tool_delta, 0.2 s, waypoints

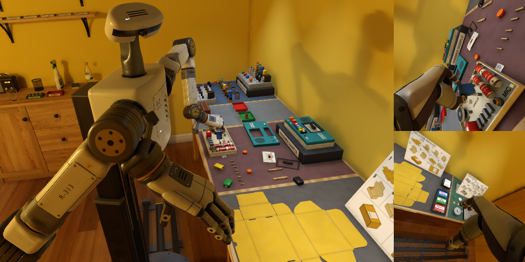R -24 400 378, 0 100 0, 99 0 -16, 96, tips 15 -12 123, 21 106 124, 4 106 125, -13 107 122, -28 104 102. L 85 784 1401, 21 85 47, -97 14 17, 14, tips 16 -27 124, 15 -66 125, 7 -45 63, -10 -43 56, -22 -42 51. Base. Camera 891, -2 48 88, 100 5 0

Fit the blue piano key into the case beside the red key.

R500500500 L459539511490475490486t501484496i502515496m500500500r500500500l500500500 B500500500
